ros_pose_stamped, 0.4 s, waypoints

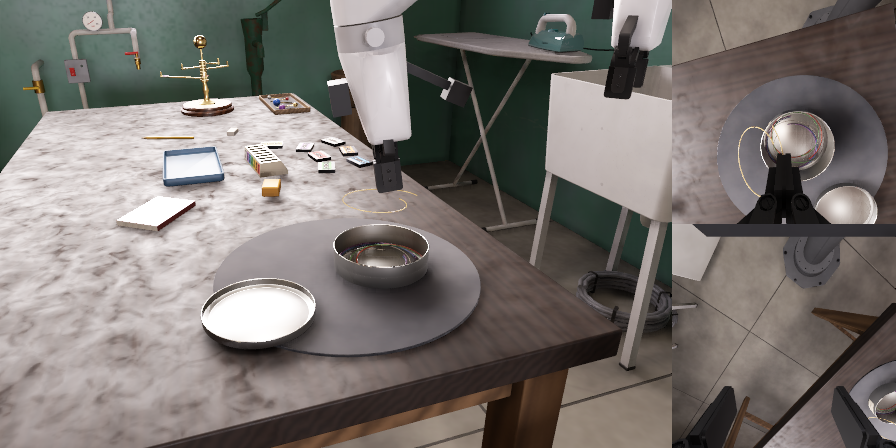R 442 -226 1024, 0 0 -100, 0 100 0, 89. L 644 66 942, -12 -10 -99, -63 77 0, 0. Camera 329 605 1155, 54 -73 -42, -81 -59 -1
right_pose: {position: {x: 0.4422, y: -0.2261, z: 1.0238}, orientation: {x: 0.000, y: -1.000, z: 0.000, w: 0.000}}
right_gripper: {position: 0.0890}
left_pose: {position: {x: 0.6439, y: 0.0658, z: 0.9416}, orientation: {x: 0.336, y: -0.939, z: 0.026, w: 0.071}}
left_gripper: {position: 0.0000}

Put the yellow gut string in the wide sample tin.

right_pose: {position: {x: 0.4421, y: -0.2260, z: 1.0238}, orientation: {x: 0.000, y: -1.000, z: 0.000, w: 0.000}}
left_pose: {position: {x: 0.6089, y: 0.1089, z: 0.9215}, orientation: {x: 0.332, y: -0.940, z: 0.025, w: 0.071}}
